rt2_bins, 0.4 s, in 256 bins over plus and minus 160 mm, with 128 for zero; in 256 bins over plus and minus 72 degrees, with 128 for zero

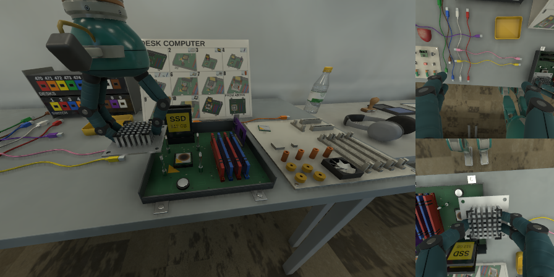R 427 82 116, 1 -1 -100, 1 100 -1, 48, tips 0 -33 145, 12 33 147, -12 33 147. L 511 372 313, 0 1 -100, 0 -100 -1, 126, tips 0 75 145, 12 -74 147, -12 -74 147. Base. Head -8 33. Camera 196 -12 234, 83 -12 -54, -14 -99 0

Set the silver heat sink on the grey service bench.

0 115 174 95 128 128 128 187 128 128 128 128 128 128 128 128 128 128 128 128 128 128 128 0 128 128 128 128 128 128 128 128 128 128 128 128 128 128
